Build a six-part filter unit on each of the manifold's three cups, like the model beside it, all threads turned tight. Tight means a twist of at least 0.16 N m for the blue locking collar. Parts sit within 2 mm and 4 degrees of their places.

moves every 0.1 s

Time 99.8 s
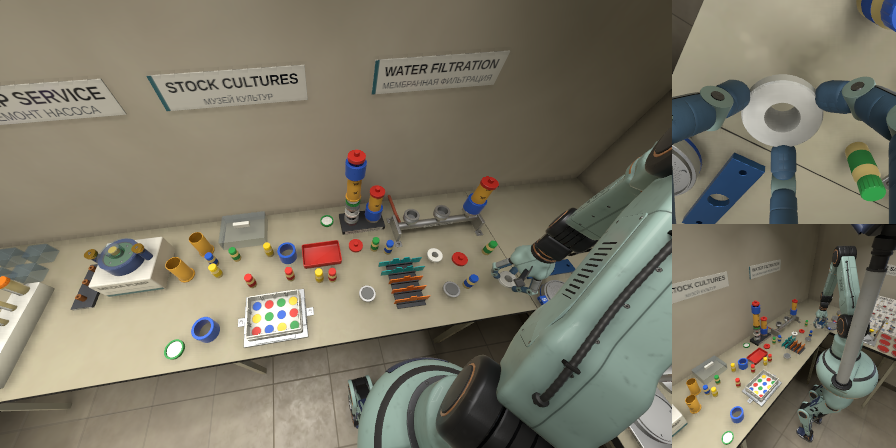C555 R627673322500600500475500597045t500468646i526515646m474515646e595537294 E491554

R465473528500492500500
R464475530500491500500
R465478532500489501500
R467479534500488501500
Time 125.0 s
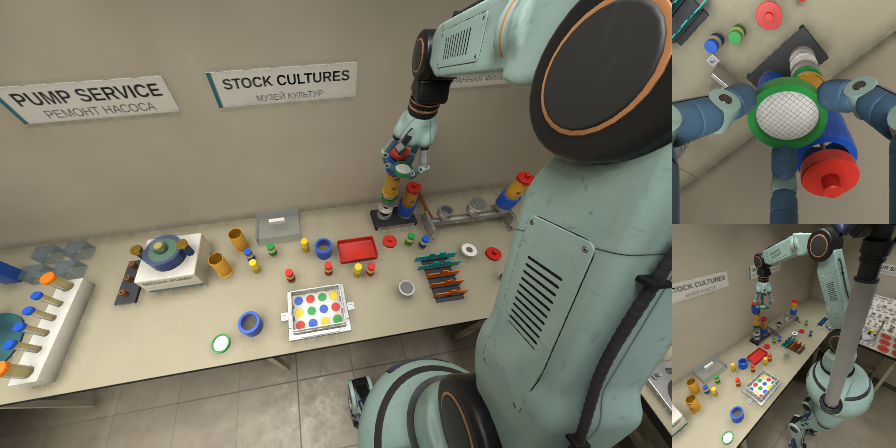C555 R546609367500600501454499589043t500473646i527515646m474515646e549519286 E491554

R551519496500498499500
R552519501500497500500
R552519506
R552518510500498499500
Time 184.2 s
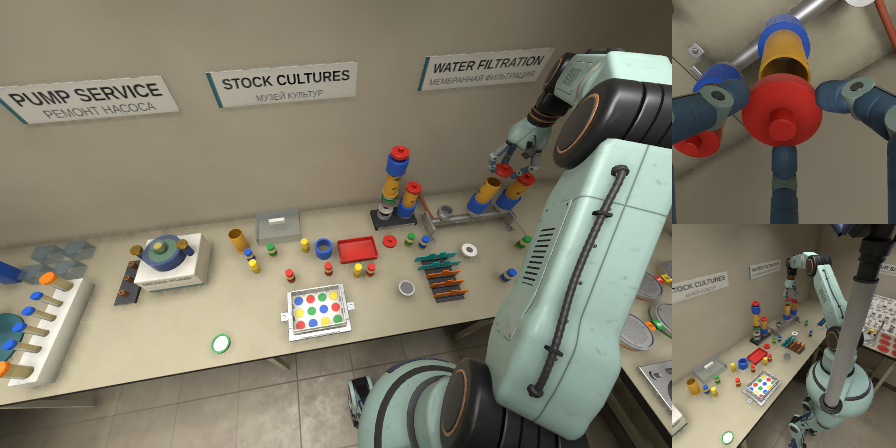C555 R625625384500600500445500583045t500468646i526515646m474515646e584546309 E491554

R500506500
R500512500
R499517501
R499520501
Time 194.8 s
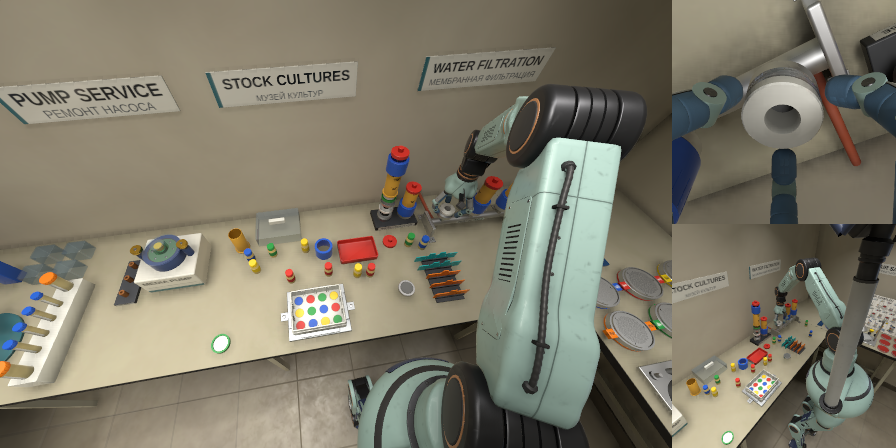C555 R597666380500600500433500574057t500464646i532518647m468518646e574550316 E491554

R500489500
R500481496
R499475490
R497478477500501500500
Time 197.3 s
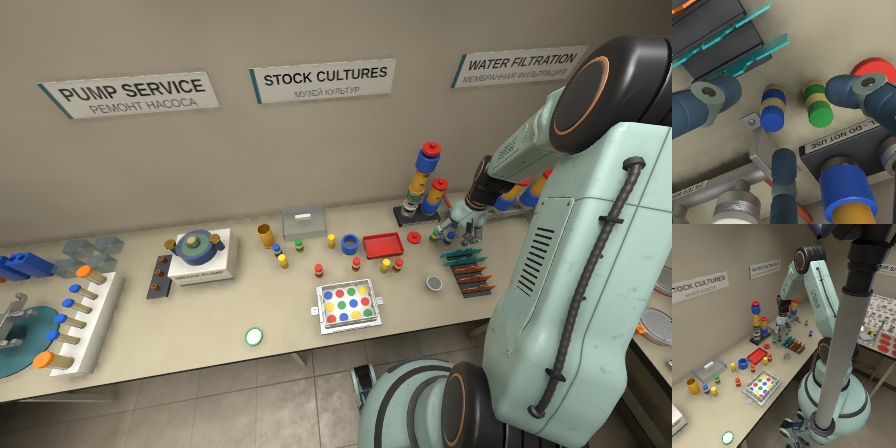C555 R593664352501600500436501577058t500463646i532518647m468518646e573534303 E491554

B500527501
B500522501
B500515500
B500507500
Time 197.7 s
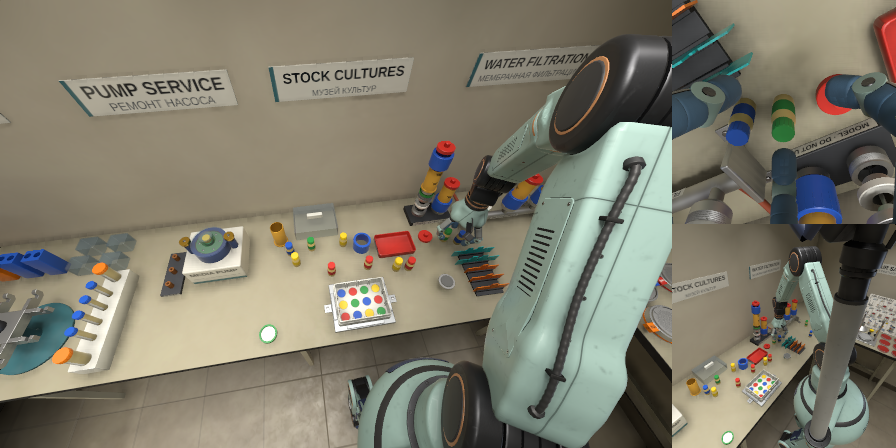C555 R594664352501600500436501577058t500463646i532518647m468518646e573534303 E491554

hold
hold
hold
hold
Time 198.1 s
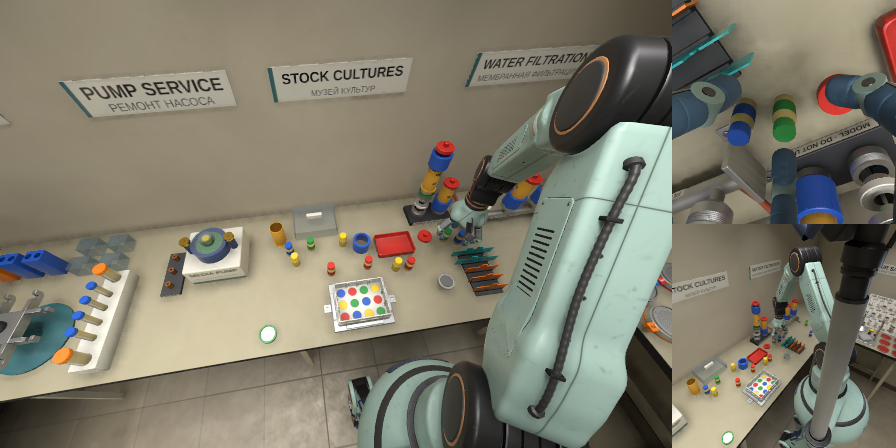C555 R593664352500600500436501577058t500463646i532518647m468518646e571534303 E491554

hold
R500493498
R499488495
R497492483
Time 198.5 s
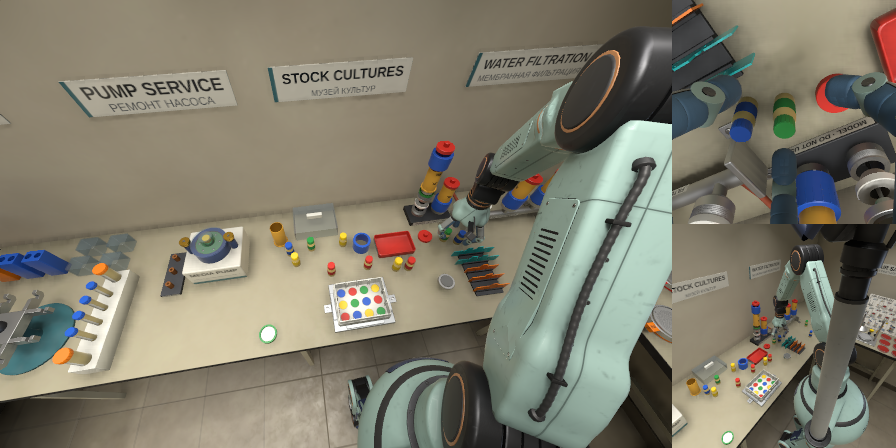C555 R593662351500600500436500577058t500463646i532518647m468518646e571532301 E491554

R496502471500501500500
R495516462500502500500
R495526459500503500500
R495529460500503500500
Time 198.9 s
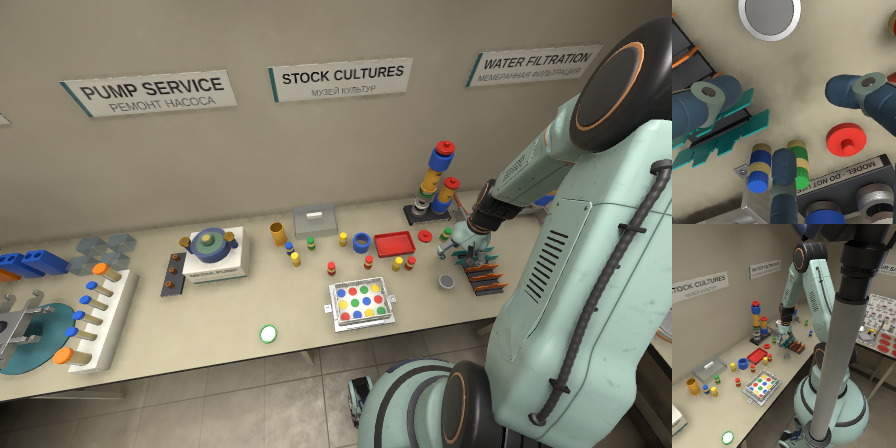C555 R591669334500600500439500579058t500463646i532518647m468518646e571529298 E491554

R495527464499503500500
R496525473
R498524482
R499518491
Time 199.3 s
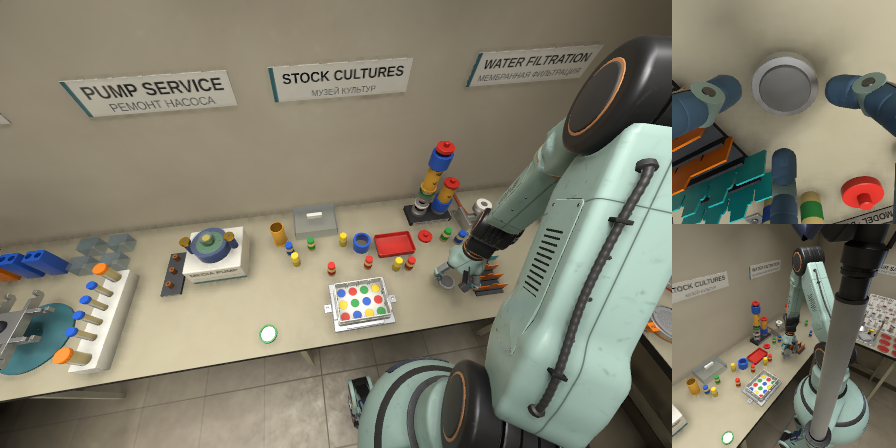C555 R589680324500600499440501580058t500463646i532518647m468518646e574534302 E491554

R500511497500501500500
R500505500
hold
hold
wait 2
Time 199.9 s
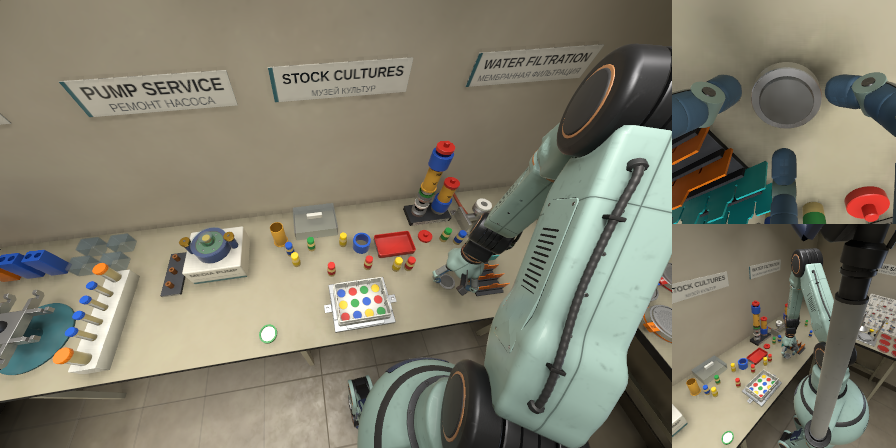C555 R589682324500600500441500581058t500463646i532518647m468518646e575536304 E491554

R500505501
R499511502
R500513502
R500511500t500505500i495497500m505497500
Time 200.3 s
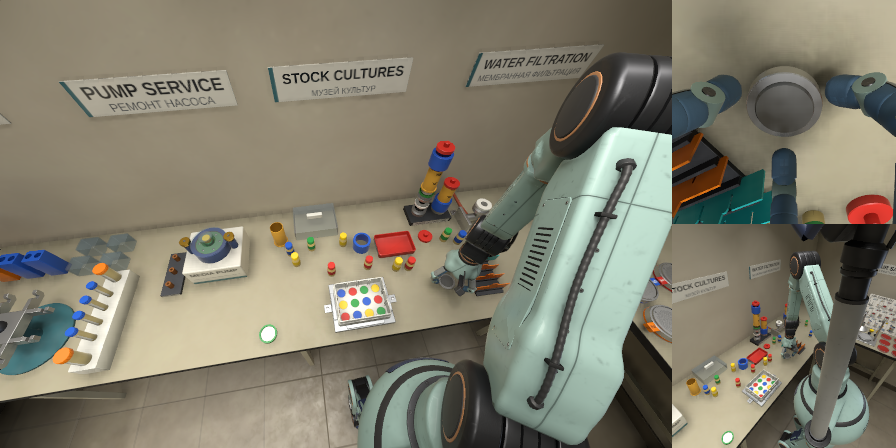C555 R589685324500600500441500581058t500463646i532518647m468518646e576539307 E491554

R500507500t500501500i498499500m501499500
R500504500t500504499i494496498m506497498
R500502500t500504500i496498500m504498500
Ri500500501
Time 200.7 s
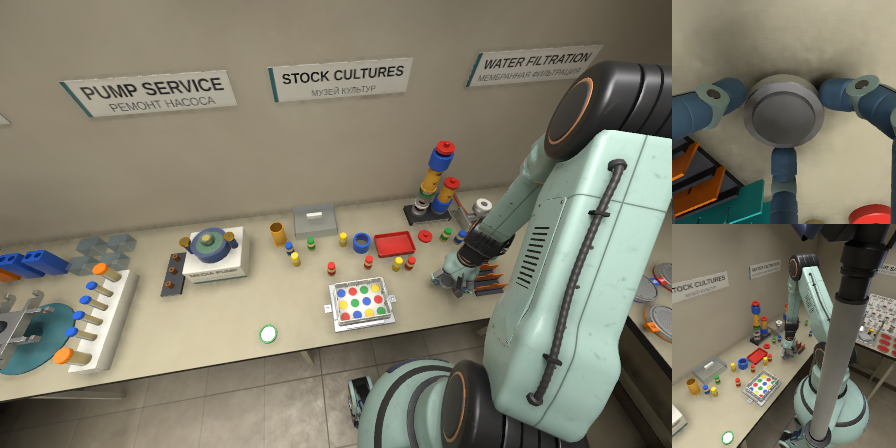C555 R589688324500600500441500581049t500467646i528516646m472516646e577541308 E491554

Rt500500501i501501501m498501501
Rt500501499i496498498m503498499
Rt500504498i490494496m507495497
Rt500508497i488493495m511494496
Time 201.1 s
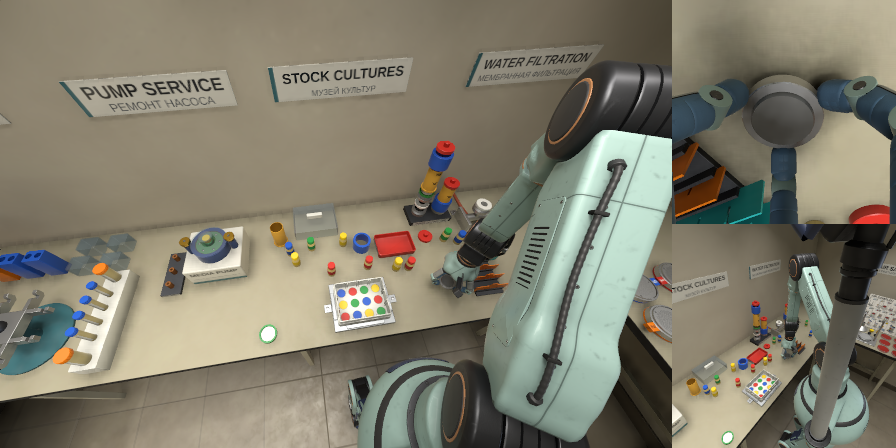C555 R589688324500600500441500581047t500468646i527515646m473515646e577541308 E491554

R500499500i490494497m510495497
R500493500
R500485502
R504476506
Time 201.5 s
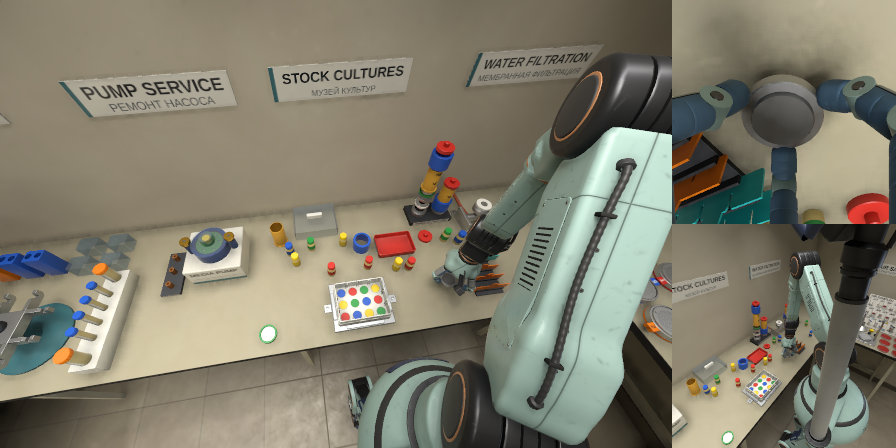C555 R589685324500600500441500581046t500468646i527515646m474515646e576538306 E491554

R508469512
R514466521
R518466528
R521467533500501500500
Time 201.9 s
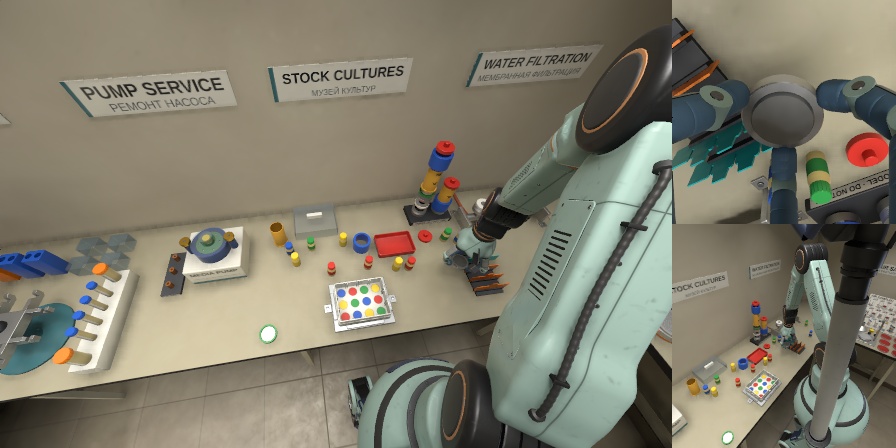C555 R596669334500600500441501581046t500468646i527515646m474515646e574531299 E491554

R521469534
R522470536501501500500
R523472536501502500500
R523474536500502500500
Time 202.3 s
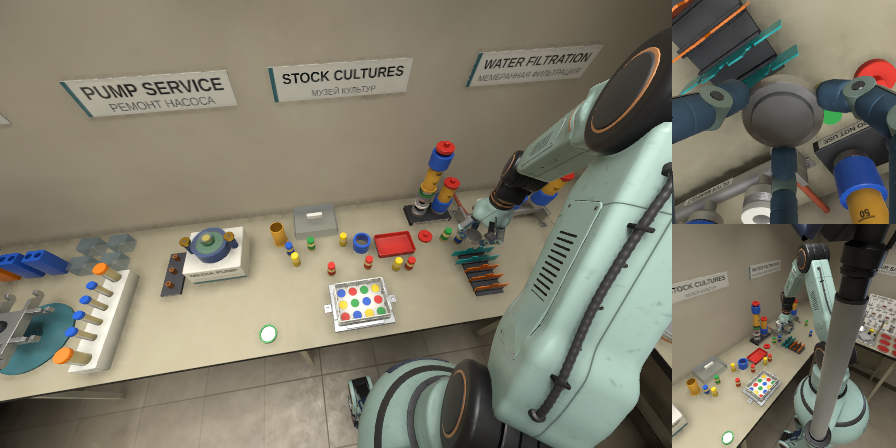C555 R606656350500600500443500583046t500468646i527515646m474515646e576530298 E491554

R524474537
R524476537500501500500
R525477538501502500500
R525481539
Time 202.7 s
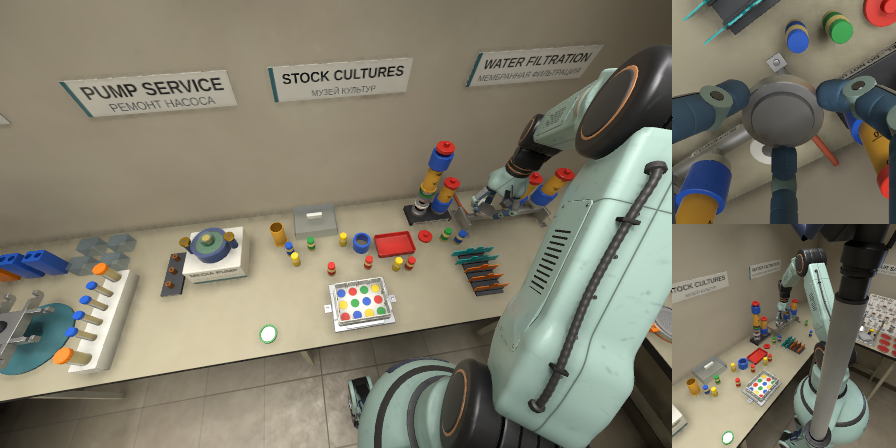C555 R616646366500600500445500584046t500468646i527515646m474515646e579535302 E491554

R525486540
R525496539500501500500m508494497
R523505535
R518512528
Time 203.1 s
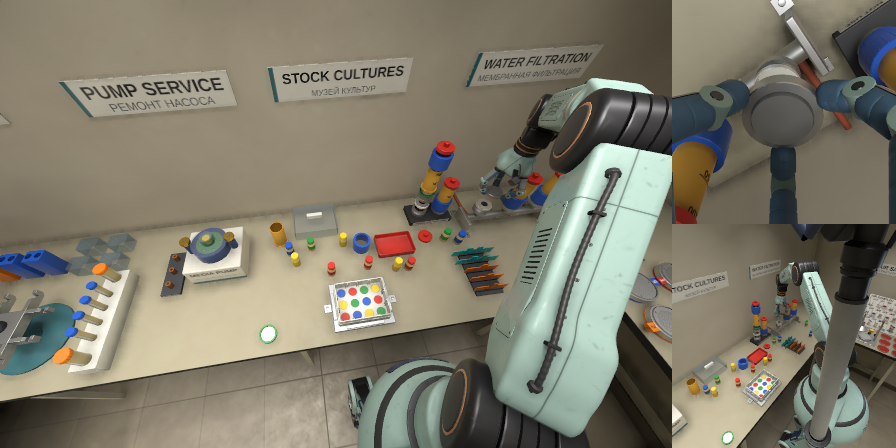C555 R626644380500600499446501584046t500468646i526515646m473515646e586549311 E491554

R512514519
R507512510
R503509505
hold
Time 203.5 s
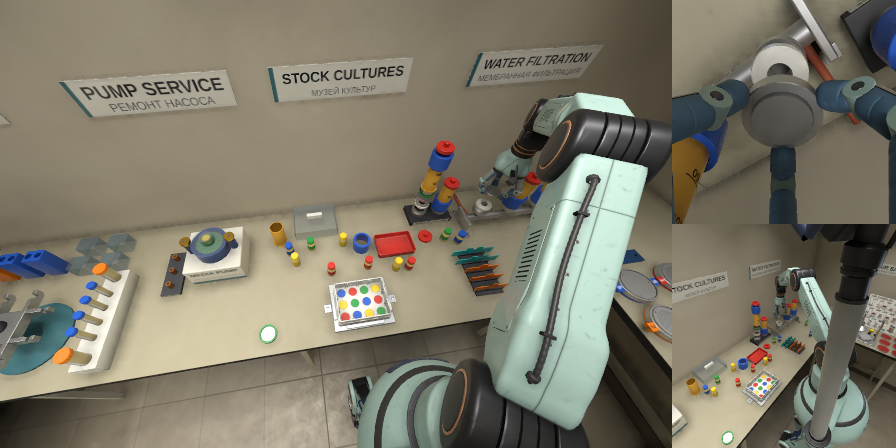C555 R629650386500600499446501584046t500468646i526515646m473515646e589558315 E491554

hold
hold
hold
R500505499501500499500
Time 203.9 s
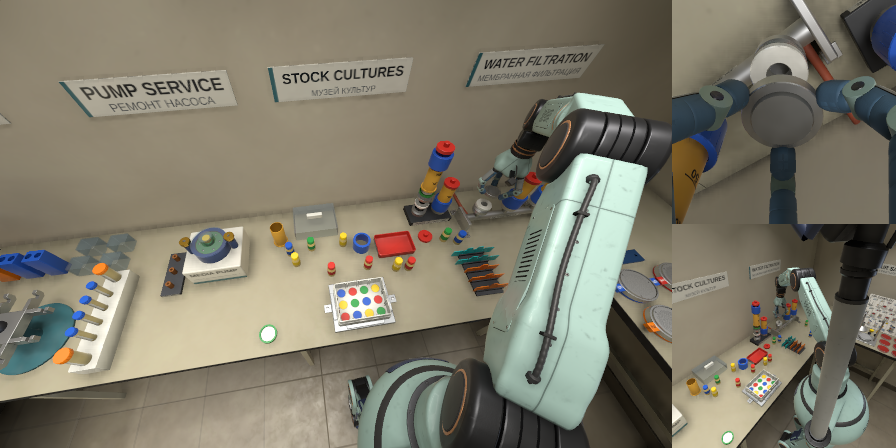C555 R629650386500600500446500584046t500468646i526515646m473515646e589558315 E491554

R501512498
R501517499
R501519499
R501517499
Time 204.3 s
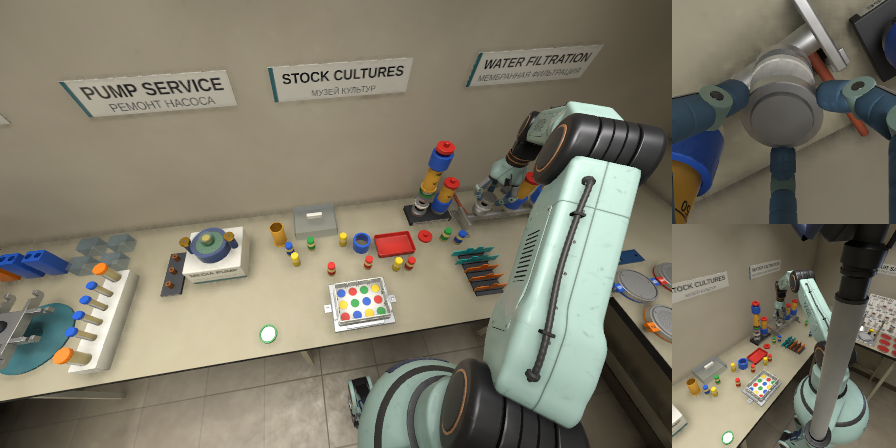C555 R630657385501600500446500584046t500468646i526515646m473515646e590560316 E491554

R500512499
R500509500
R500508500i492494497m509495497
R500506500
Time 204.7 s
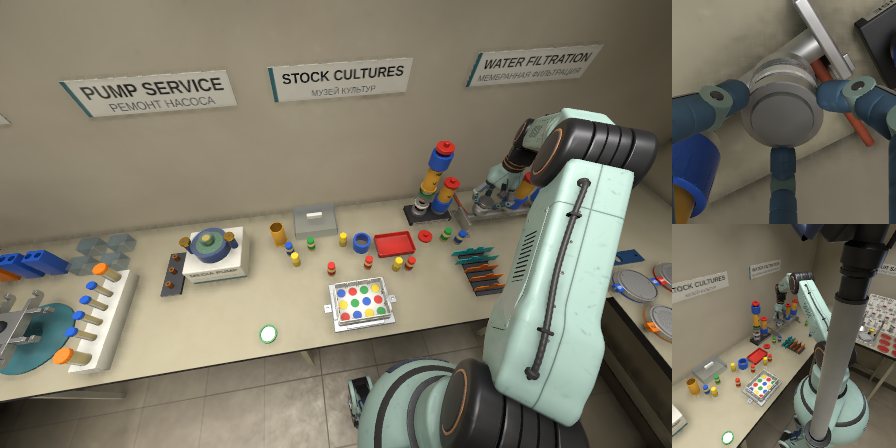C555 R630662385501600500446500584046t500468646i527515646m473515646e590562317 E491554

R500505500
R500503500
R500502500
hold
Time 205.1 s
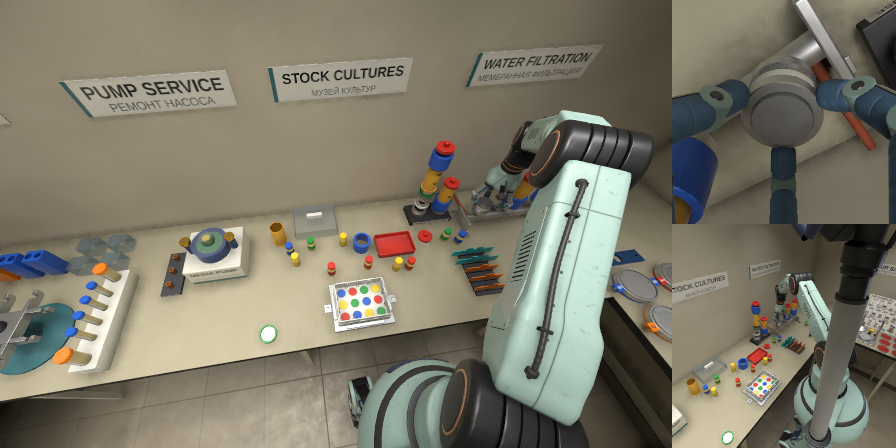C555 R630664385501600500446500584046t500468646i527515646m473515646e590563317 E491554

hold
Rt500505499i494496498m507496498
Rt500502499i498499499m502499499
Rt500499500i501501500m499501500
Rt500497500i503501500m497501500
Ri502501500m498501500
hold
Ri502501500m498501500
Ri502502500m498501500
Rt500499500
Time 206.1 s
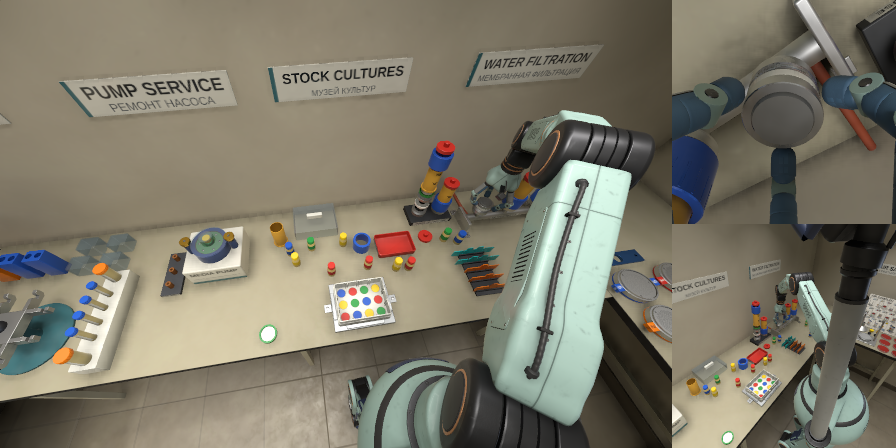C555 R630664385501600500446500584055t500465646i531518646m469517646e590563317 E491554

Rt500499501m499501501
R500499500
R500493500
R498485499
R491478495
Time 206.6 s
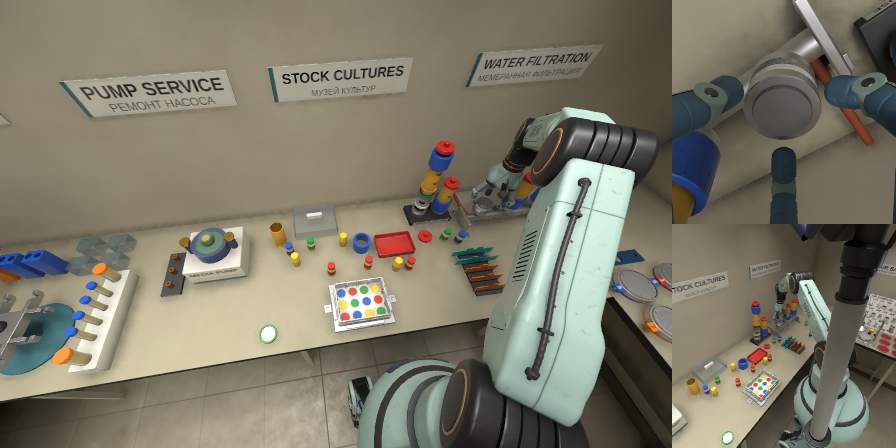C555 R630661385501600501446500584056t500464647i531518646m469518647e590561317 E491554

R481475489500499500500
R468481482500496500500
R456491475499494500500
R452499473499492500500
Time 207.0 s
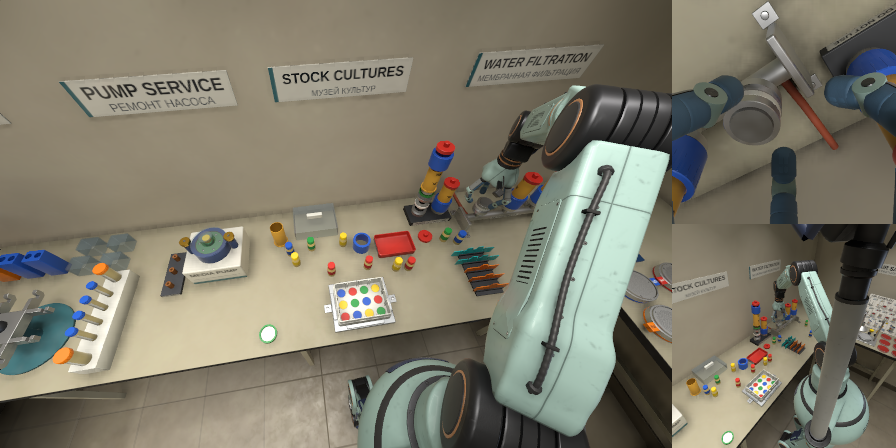C555 R617653378501600501442500581056t500464647i531518646m469518647e582547311 E491554

R451503472499490501500
R452506472499489501500
R452506473499489501500
R452506473499488501500
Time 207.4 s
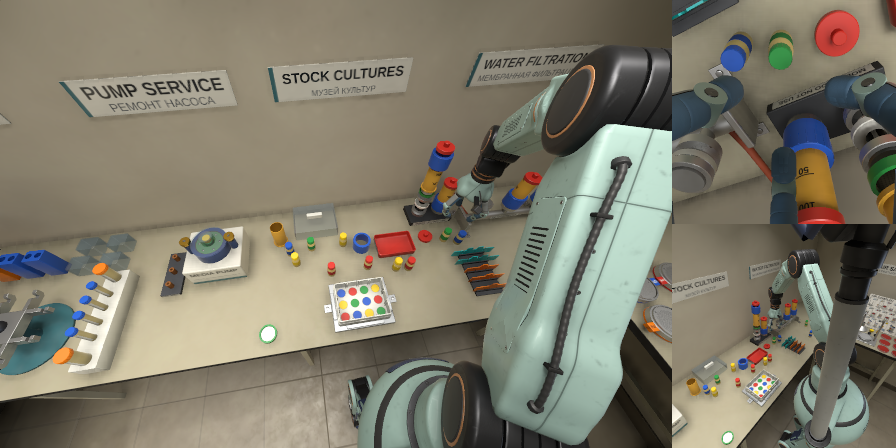C555 R596655366501600500430500571056t500464647i531518646m469518647e571536305 E491554

R451507472500486500500
R452507472500485500500
R452506473499485501500
R452506473499485501500
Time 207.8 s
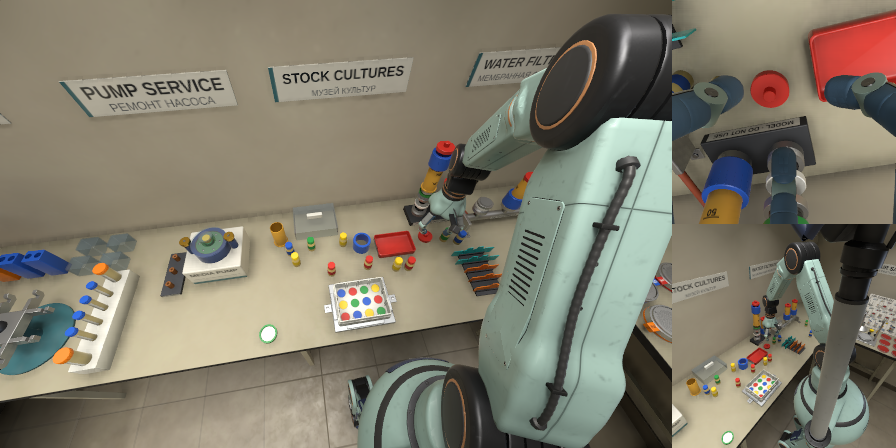C555 R577658356501600501418500557056t500464647i531518646m469518647e561529300 E491554

R452507473500484500500
R452507473500484500500
R452506473499484501500
R452506472499483501500
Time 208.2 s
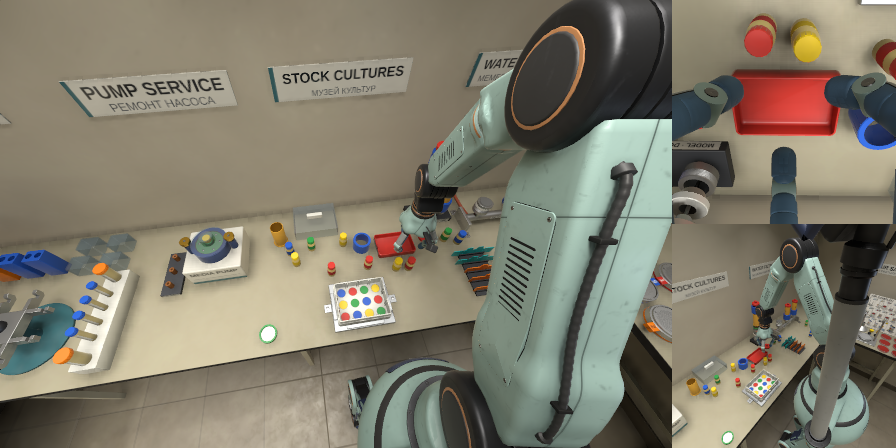C555 R553661342501600500405501533056t500464647i531518646m469518647e551525296 E491554

R452506473500483500500
R452507472500483500500
R452507472499483501500
R451507473499483501500
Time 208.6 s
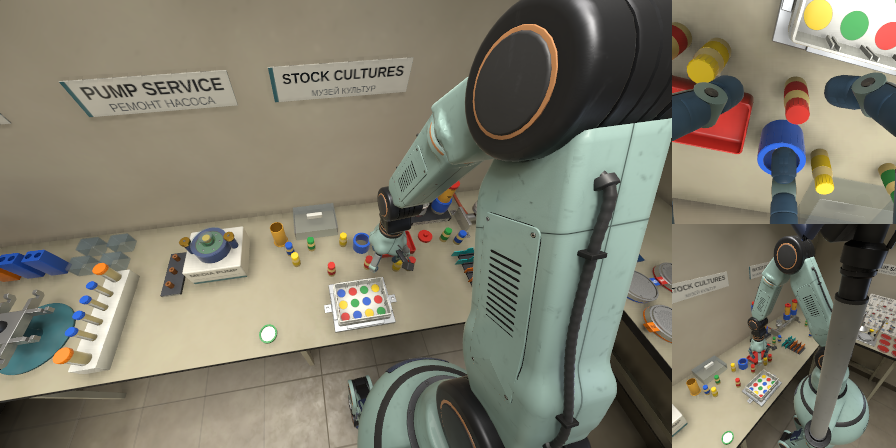C555 R533664330501600500400501507056t500464647i531518646m469518647e541524293 E491554

R451506473500483501500
R451507472500484501500
R452507472499484501500
R452508473499485501500
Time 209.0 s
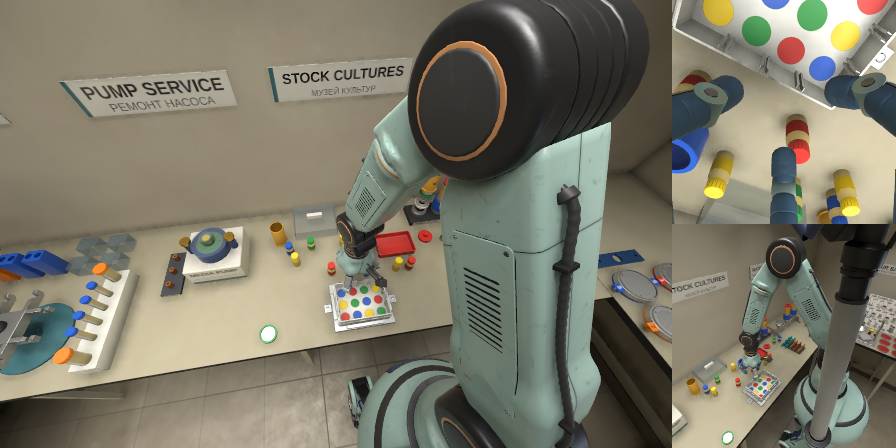C555 R511667319501600500402501482056t500464647i531518646m469518647e529524290 E491554

R452508473500485501500
R452508473500486501500
R451509472499487501500
R451511472499488500500
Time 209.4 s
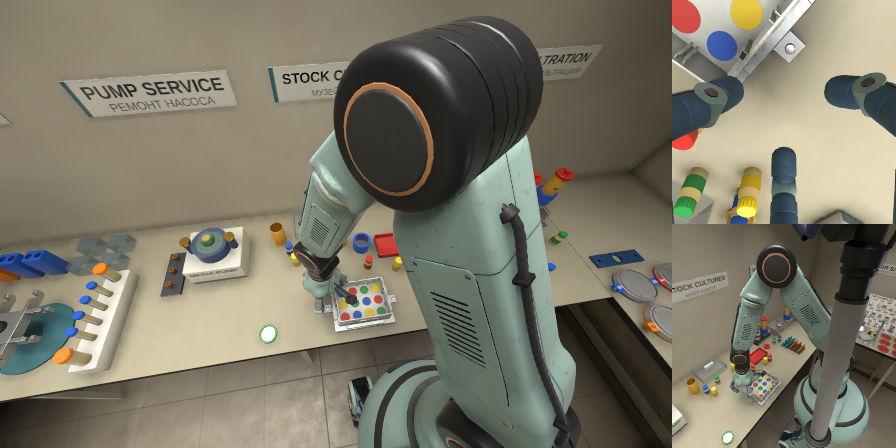C555 R490670307501600500408501462056t500464647i531518646m469518647e515527286 E491554

R452512473499488500500
R452513473500489501500
R453514473500491501500
R456515475499492501500
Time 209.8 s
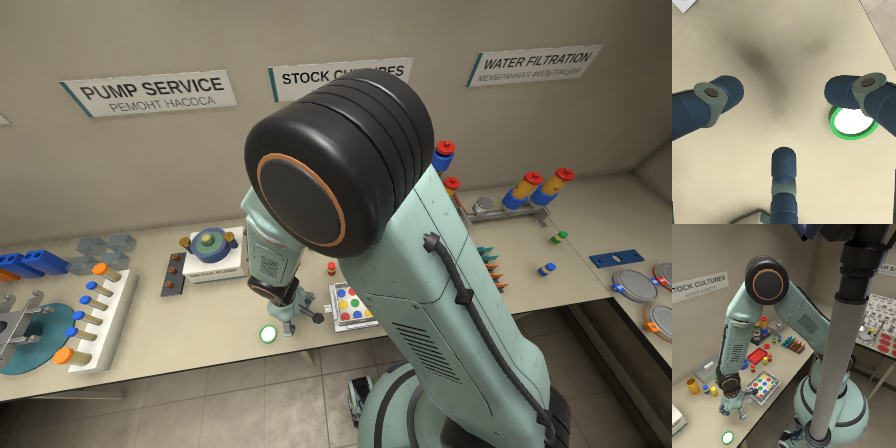C555 R470676295501600501415501448056t500464647i531518646m469518647e500534280 E491554

R460517478499494501500
R469518483500496501500
R478518488
R487514493
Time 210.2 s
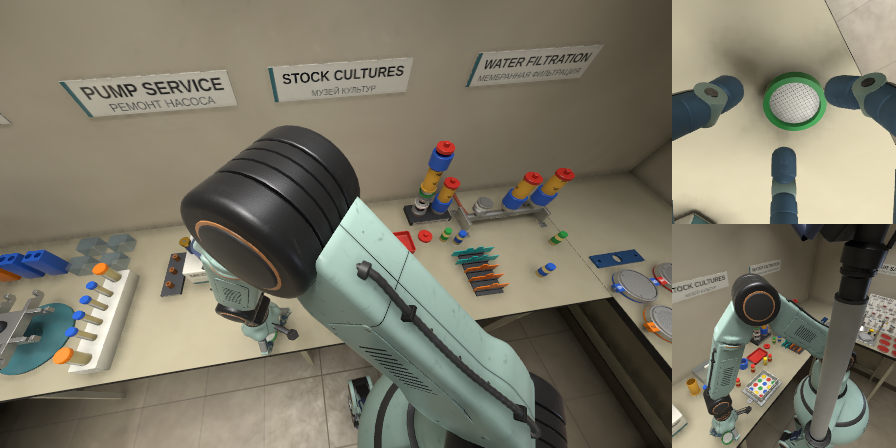C555 R456683288501600500419501442056t500464647i531518646m469518647e489542277 E491554

R495510497
hold
R500501500
hold
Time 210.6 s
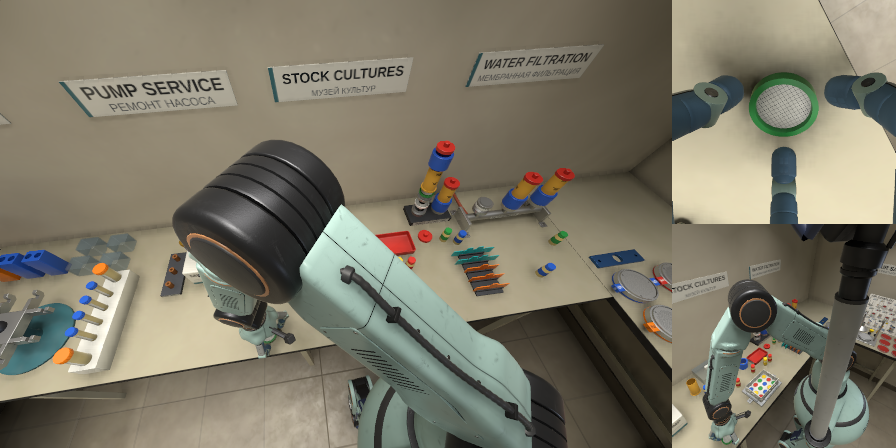C555 R454686287500600500419501442056t500464647i531518646m469518647e487544277 E491554

hold
R498505502
R495510503
R496512502
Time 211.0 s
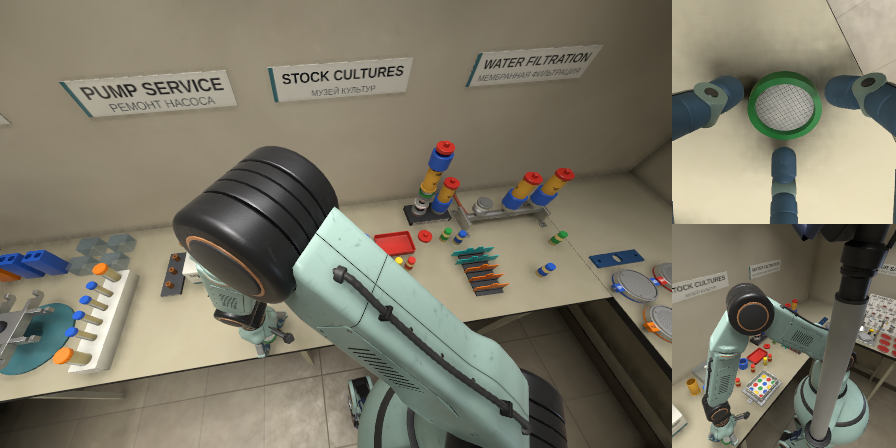C555 R453689287500600500419500442056t500464647i531518646m469518647e486546278 E491554

R499510501t500505500i495497501m505497500
R500506500i492495501
R500503500t500505500i496498500m505497500
Rt500505500i495497500m505497500
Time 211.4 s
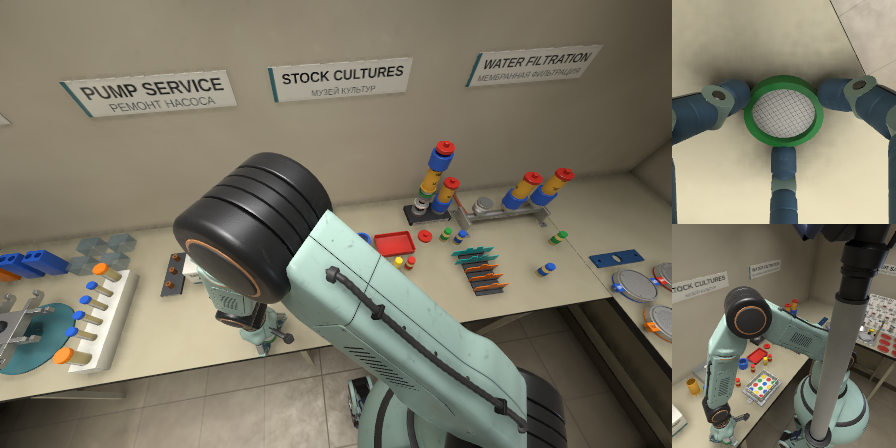C555 R453691288500600500419500442048t500468647i528516647m472516647e484548278 E491554

Rt500502499i497498499m503498499
Rt500505498i492496497m507496497
Rt500508497i488493496m511493496
Rt500509497i487493496m512493496
hold
Ri488494496
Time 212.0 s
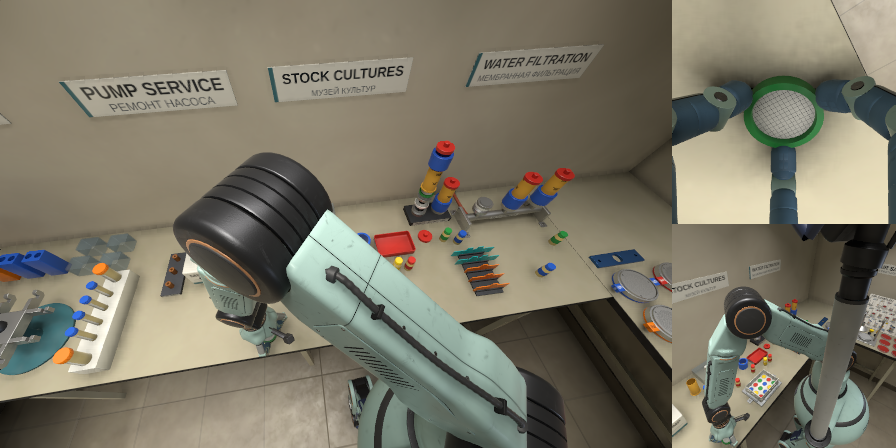C555 R453691288500600500419500442045t500470646i526515646m473515646e484548278 E491554

R500494500
R502486501
R510477506500501500500
R521474512500502500500
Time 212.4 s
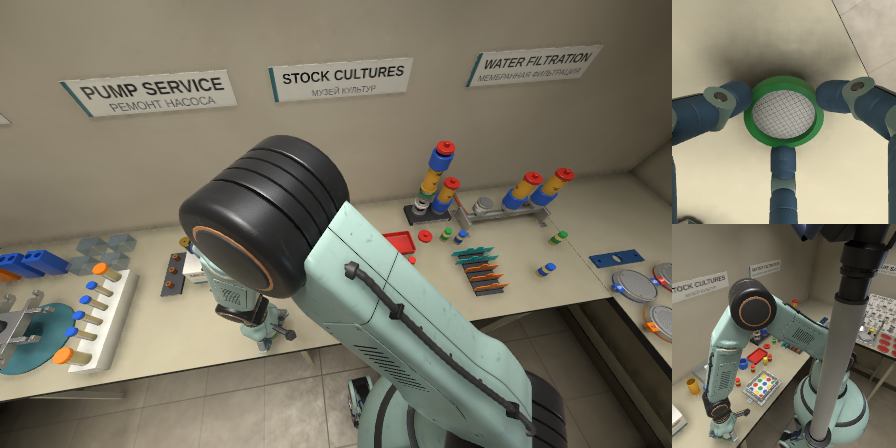C555 R456684289500600500418500443045t500470646i526515646m473515646e488543278 E491554

R533475519500504500500
R541479524500507500500
R545484526500509500500
R547487527500510499500
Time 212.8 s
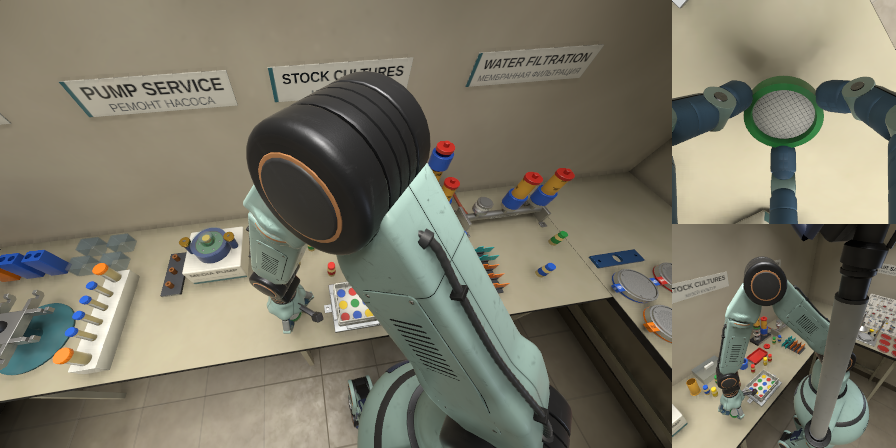C555 R471676298499600500413499450045t500470646i526515646m473515646e502534282 E491554

R548489527500511499500
R547490527500512499500
R547491527500512499500
R548491527500513499500
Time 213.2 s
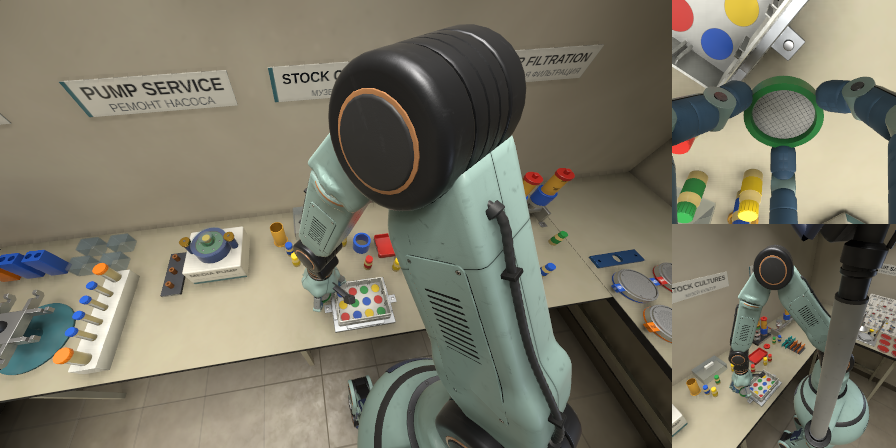C555 R492672309500600500406500466045t500470646i526515646m473515646e516528288 E491554

R548490528500514499500
R548490528500515499500m512495496
R548490528501516499500
R548490527501517499500
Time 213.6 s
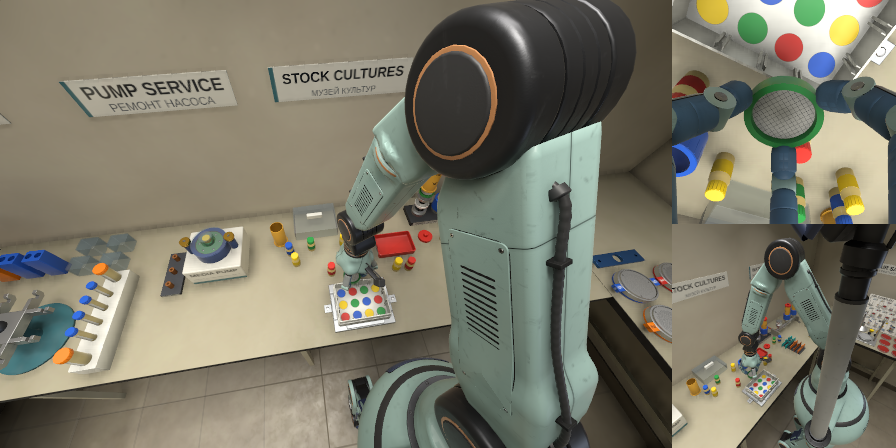C555 R516667322500600500400500491045t500470646i526515646m474515646e530525291 E491554

R547490527500516499500
R548491528500516499500
R548491528500517499500
R547491527500517499500
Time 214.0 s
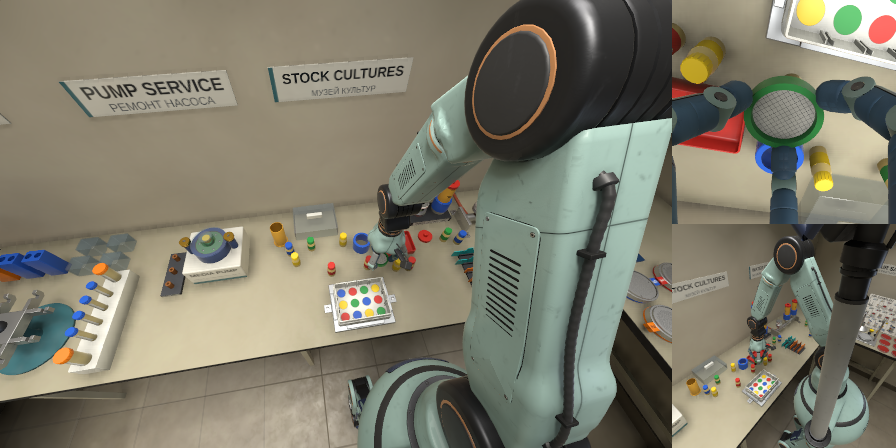C555 R536663334500600499401500516045t500470646i526515646m474515646e542524293 E491554

R548490527501517499500
R548490527501517499500
R548490528500517500500
R547491528500516500500
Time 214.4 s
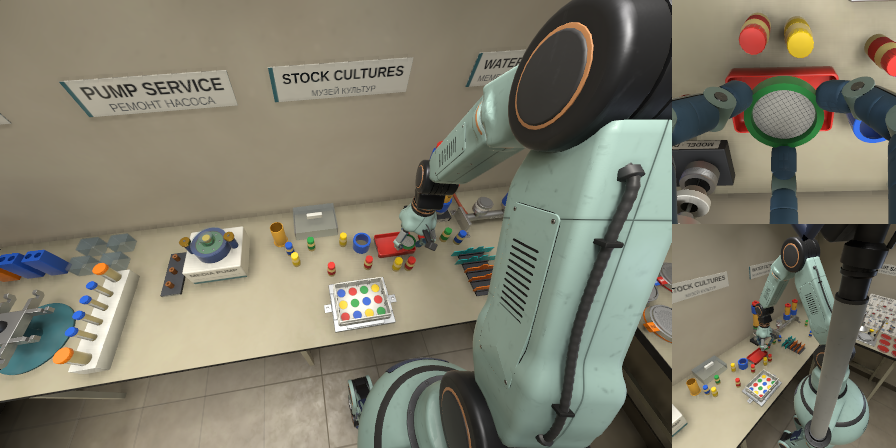C555 R555659344499600500407499538045t500470646i526515646m474515646e552525295 E491554

R547492527500516499500
R548491527500516499500i489493497
R547491527501515499500
R547491527501515499500
